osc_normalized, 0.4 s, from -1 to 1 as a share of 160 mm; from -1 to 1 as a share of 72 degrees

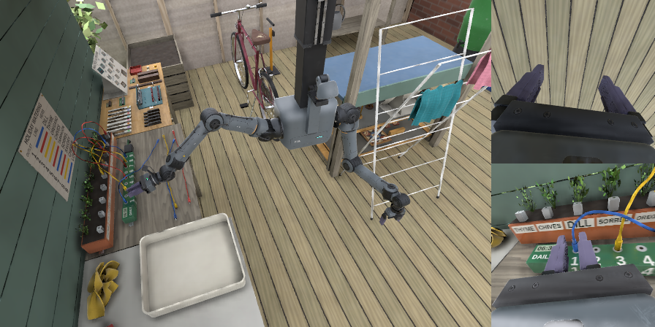R 235 -1007 891, 25 -96 -15, -97 -25 0, 21. L 494 392 442, 0 0 -100, 0 100 0, 94. Base. Camera 1200 -511 1976, -67 8 -74, 20 98 -9

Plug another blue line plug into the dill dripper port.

[-0.273, 0.196, 0.414, 0.106, 0.069, 0.044, 0.54, 0.000, 0.000, 0.000, 0.000, 0.000, 0.000, -1.00, 0.000, 0.000, 0.000]
